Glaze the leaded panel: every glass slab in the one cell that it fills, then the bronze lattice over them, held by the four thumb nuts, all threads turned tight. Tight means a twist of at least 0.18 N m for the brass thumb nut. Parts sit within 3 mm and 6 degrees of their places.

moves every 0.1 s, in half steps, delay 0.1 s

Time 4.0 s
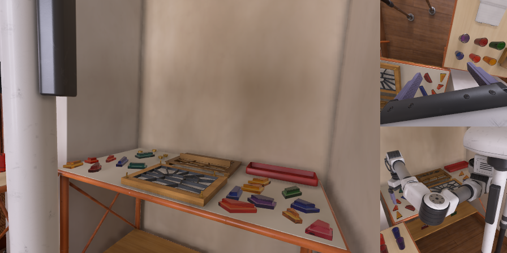C505 R364510426501600500400501504110e330470344

hold
R518502500
R547506503
R577510504500498500500
R600512505
R610512505500498500500
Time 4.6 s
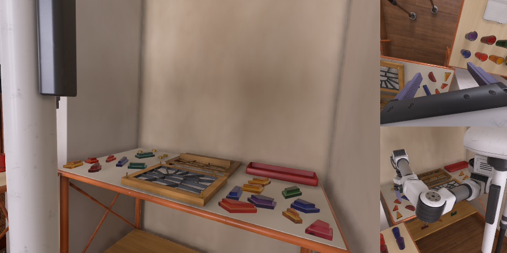C505 R376512426500600500400500503110e330470348

R614512504500496500500
R614514504
R612514504500498500500
R612514506500496500500
R612512506e546476585
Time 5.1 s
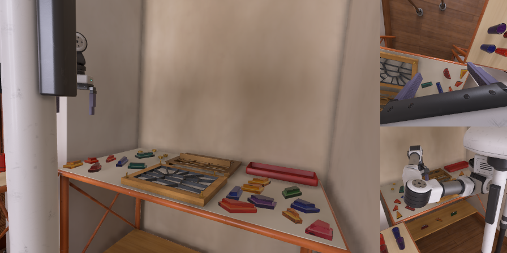C505 R405515428499600500400499500110e336466367

R614512506500498498500
R612512504500498498500
R602512503500498498500
R583510503
R553506502
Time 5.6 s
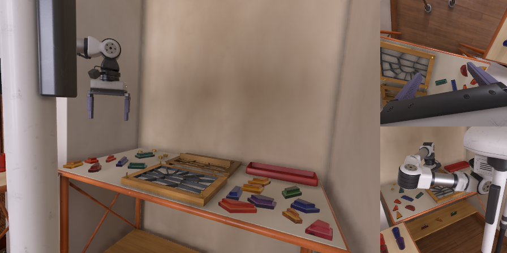C505 R434519429500600500400500498110e350461390

R522502501
hold
hold
hold
B503500495
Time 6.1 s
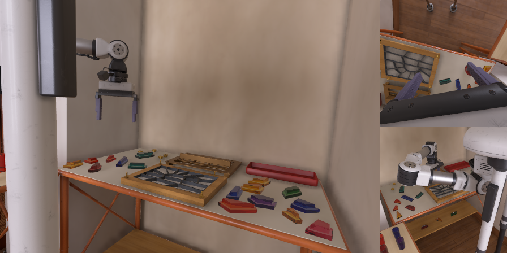C505 R438519429500600500400500498110e354460395

B511501481
B521501463
B530501448
B535501440
B536501440
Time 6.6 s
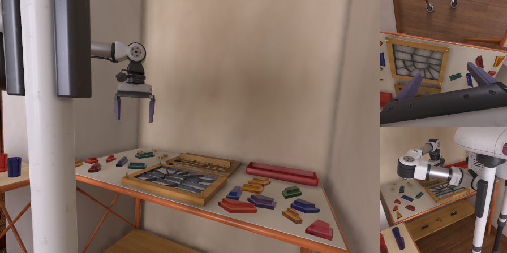C505 R456519435500600500400500510110e365460408

B531501446
B523500459
B513500477
hold
hold
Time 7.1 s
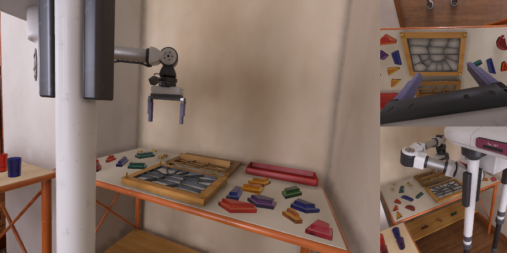C505 R480519440500600500403500525110e389460429

hold
hold
hold
hold
R500500500
hold
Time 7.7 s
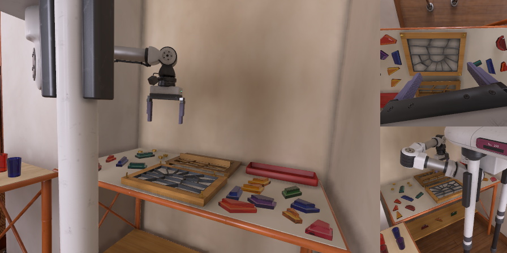C505 R479519440500600500403500524110e389460429

hold
R523510491500500500460
R549522483500502500460
R574534474500504500460
R585540471500506500500
R592542466500506500460
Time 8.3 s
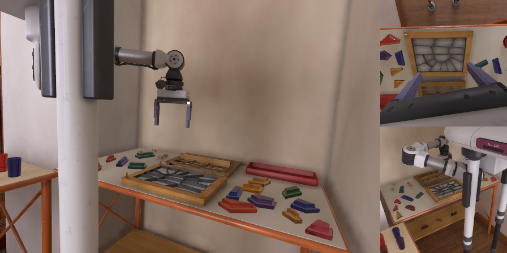C505 R488523437500600500403500525101e397461434

R594540467500506498460
R594540467500508498461
R592542466500508498500
R592542466500508500500
R592542468500506500500
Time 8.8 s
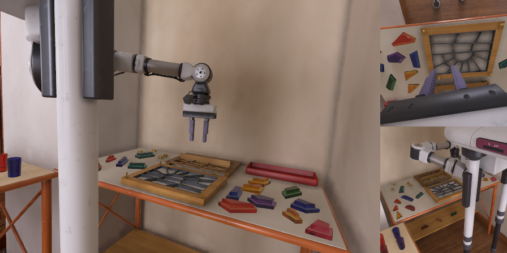C505 R513534428500600500405500532033e423465443

R592542468500508498500
R590542466500508498500
R585542469500506498500
R576544473500506500500
R554546482500506500500
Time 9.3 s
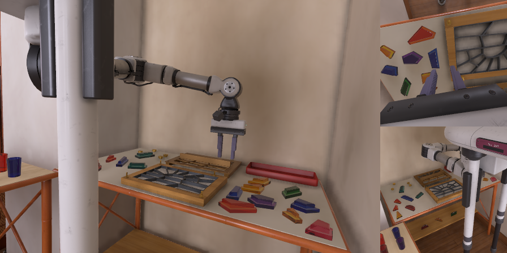C505 R537546420500600500407500538033e450472444

R531550489500504498500
R513552497500502498500
R502552499
R500548500
R500542500
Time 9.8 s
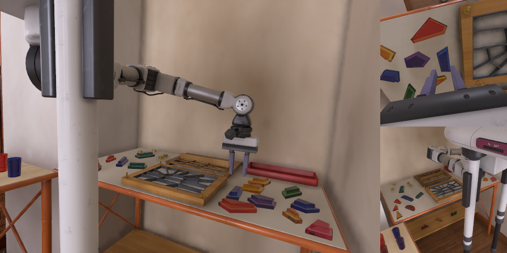C505 R545559417500600500409500541033e460480443

R500526502
R500510500
hold
R500500500500502500500
hold
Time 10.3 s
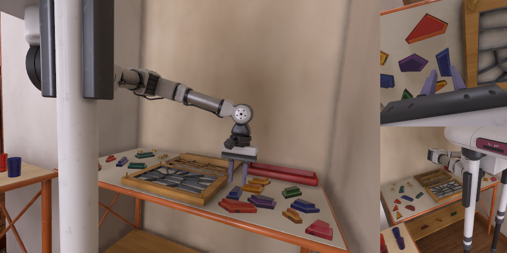C505 R545565417500600500409500541033e460483443

hold
R498514500
R496528499
R496532499
R498528500
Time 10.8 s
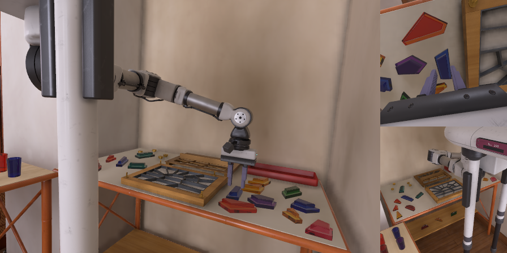C505 R544569417500600500409500541033e460484443

R500526500
R500524500
R500514500
hold
R500504500500502500467
hold
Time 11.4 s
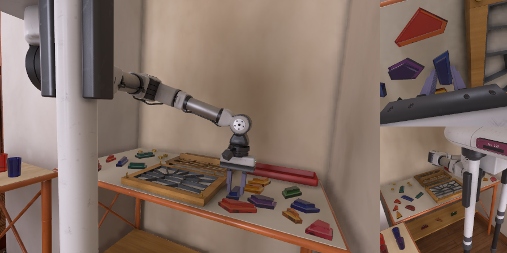C505 R544573417500600500409500541033e461487443

R500506500500500500500
hold
hold
hold
hold
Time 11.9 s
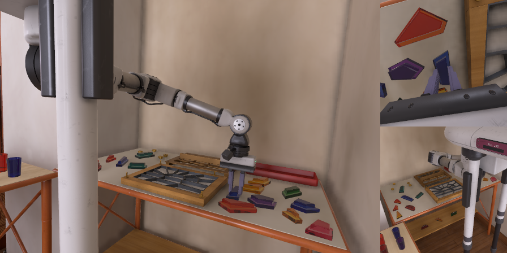C505 R544573417500600500409500542022e461487443

hold
R500480500
R498456501500498500500
R488430506500486500500
R471424508500472500500
R445442516500450500500
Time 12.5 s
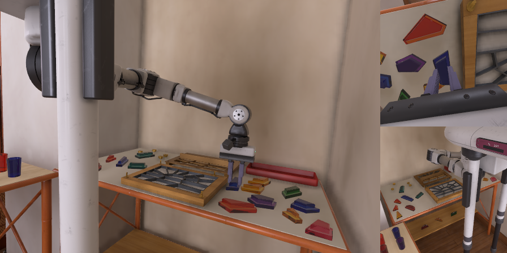C505 R542563418500600500407500535022e459483444

R423466523500430500500
R409484528500420500500
R403494529498418500500
R401500528498416501500
R403502529500416502500
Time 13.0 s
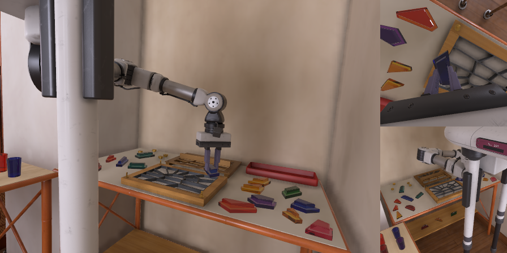C505 R520557424501600500404500471021e438475446

R403500529500418500500
R402500531500420500500
R407506528500428500500
R416512524500444500500
R438524518500468502500
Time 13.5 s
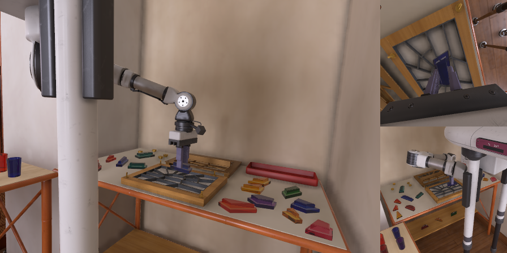C505 R495558431501600500446500416021e411471442

R462530512500488502500
R484522507
R496508501500500500500
hold
hold
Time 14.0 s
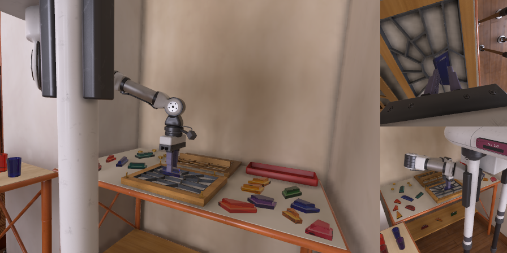C505 R488563433500600499455500411021e403472439

R500512500
R498522500
R500526500
R500524500
R500524500
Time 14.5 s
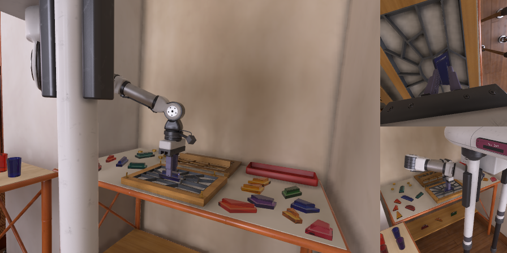C505 R488567433500600499454499411021e403475440

R500520500
R500512500
hold
hold
R500502500500498500510
R500502500500498500508
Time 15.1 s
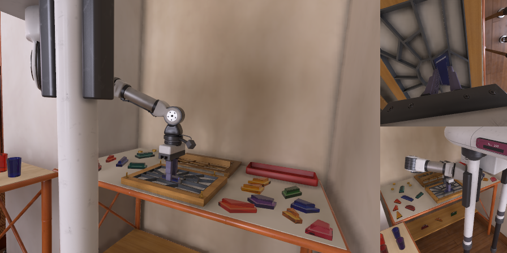C505 R488570433500600500454500411022e404477440

hold
hold
hold
hold
hold
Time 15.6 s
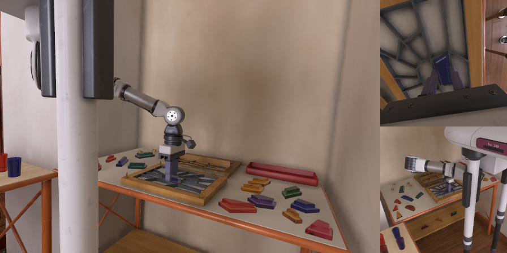C505 R488570433500600499455500411030e404477440

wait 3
R497476503
R491452512
R469450536500492500500e456476479
R447466560500484500497e439484471
R433484577500476500500
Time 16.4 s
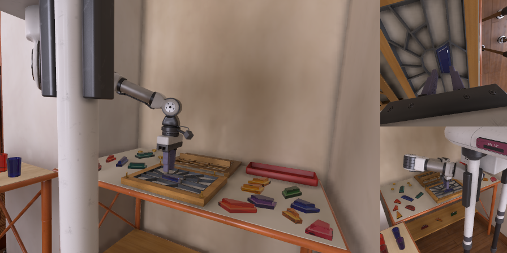C505 R484562438500600499459500409030e400473438

R428494582502472500500
R427500586502470500500
R425500585500470500500
R425500583500470500500
R428500582500472502500
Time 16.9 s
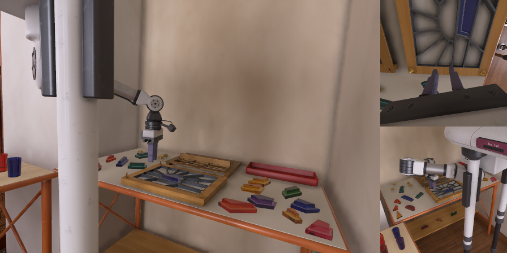C505 R465561460501600500483500401027e385471430

R430502580500474502500
R433506577502476500500
R447518561502484500500
R463524543
R483518521500498500500
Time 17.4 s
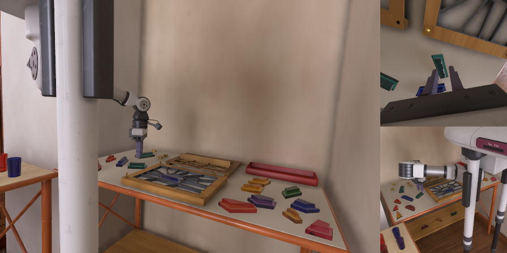C505 R448563478500600500503500400027e380474426

R494508507
hold
hold
R502512499
R502526499
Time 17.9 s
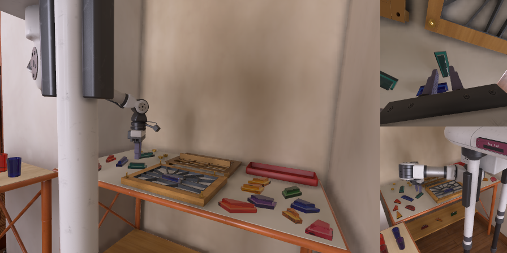C505 R446565480500600500503500400027e380475426

R502530499500498500500
R502526500
R500524500
R500524500
R500514500
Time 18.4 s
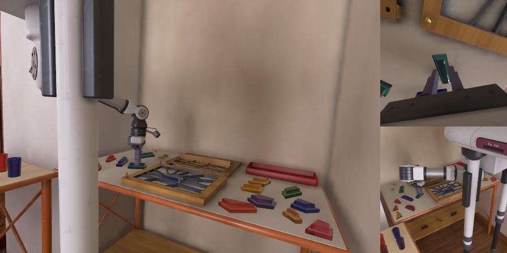C505 R447572480500600500504500400027e381479427

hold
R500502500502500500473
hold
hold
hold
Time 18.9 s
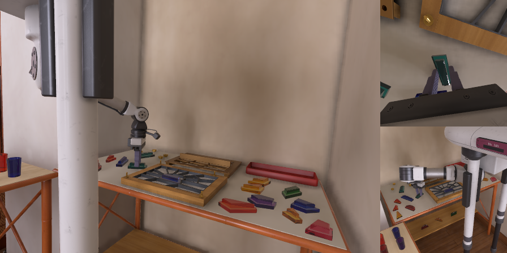C505 R447573480500600500504500400019e381480428

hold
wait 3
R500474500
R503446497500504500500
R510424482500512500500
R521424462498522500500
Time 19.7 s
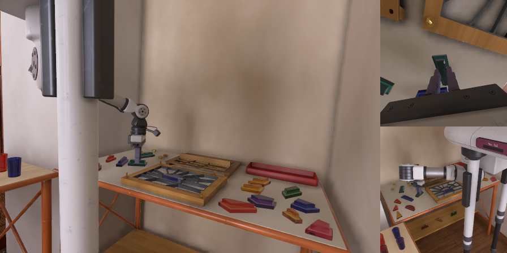C505 R447568480500600501503501400016e380477427

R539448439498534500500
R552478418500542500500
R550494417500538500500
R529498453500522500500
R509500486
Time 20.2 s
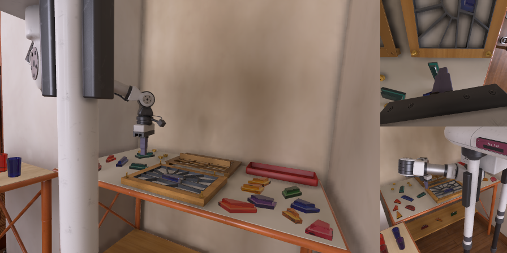C505 R457557464500600501474501403000e380468425

hold
hold
R487504520500498500527
R474512539500496500500
R464520557500492500500
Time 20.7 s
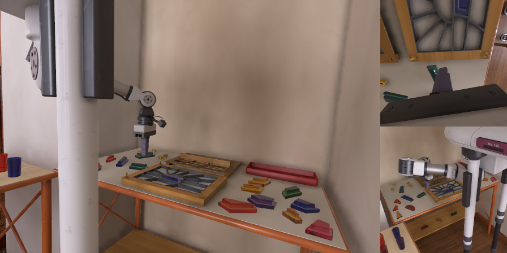C505 R457557464500600501472501404000e380469425

R461526563498492500500
R467530552500494500500
R480532534
R490522516
hold
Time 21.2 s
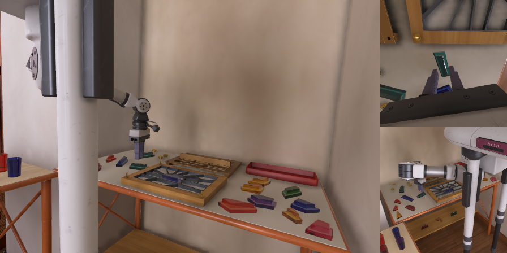C505 R449565477500600500477500403027e379474426

hold
hold
R502512500500498500500
R504526501
R504530501
R502528500
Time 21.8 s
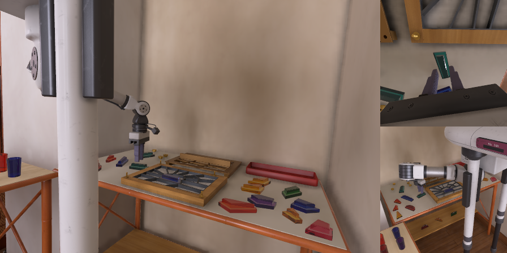C505 R449568477500600500477500403027e380476426

R500526500
R500522500
R502512500
hold
R500502498500500500473
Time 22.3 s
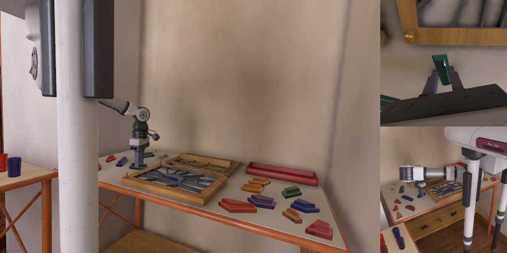C505 R449573477500600500478500403027e381480428

hold
R500502500
hold
hold
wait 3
R500478500
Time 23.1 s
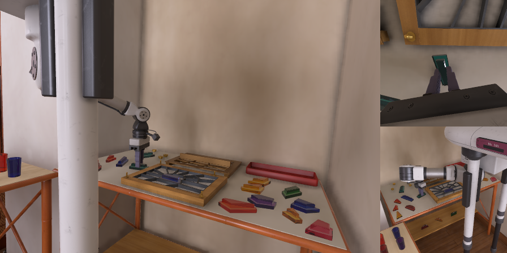C505 R449573477500600500477500403016e381480428

R500450498
R509428486500506500500
R517426469500512500500
R533446446500518500500
R544470426498520500500
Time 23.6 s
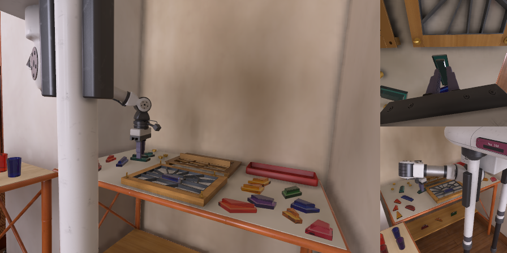C505 R451561474500600501473501404016e380472425

R551488413498522500500
R554498410498524500500
R553506414500522500500
R547512423500518500500
R534522442498512500500
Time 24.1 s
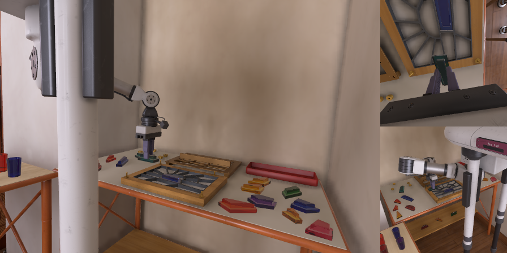C505 R464557452500600500455500411016e382468426

R521530464
R510524482
R503510495500500500500
hold
hold
